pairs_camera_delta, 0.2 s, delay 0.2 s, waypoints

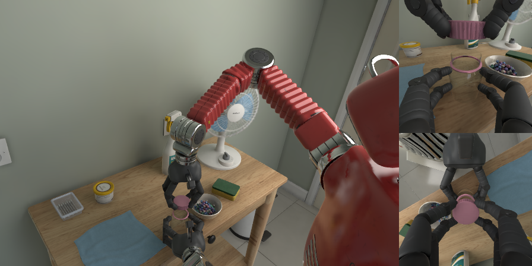R -53 205 843, -10 88 46, -96 4 -28, 30, tips 19 -22 146, 18 24 146, -18 23 146, -18 -22 146. L -62 286 886, -28 -28 92, 96 -5 28, 50, tips 19 33 146, 18 -33 146, -18 -34 146, -18 33 146. Camera 710, 10 -88 -47

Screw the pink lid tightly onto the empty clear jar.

R: position x=+0 y=+2 z=+2 grip=-14 thumb thumb_x=-1 thumb_y=+20 thumb_z=-8 index index_x=+2 index_y=-30 index_z=-12 middle middle_x=+2 middle_y=-29 middle_z=-12 ring ring_x=+2 ring_y=+27 ring_z=-11 | L: position x=+0 y=+0 z=+0 rotation rx=+0.1 ry=+0.3 rz=-0.8 grip=-15 thumb thumb_x=+0 thumb_y=-30 thumb_z=-10 index index_x=+0 index_y=+42 index_z=-17 middle middle_x=+0 middle_y=+43 middle_z=-17 ring ring_x=+0 ring_y=-42 ring_z=-17
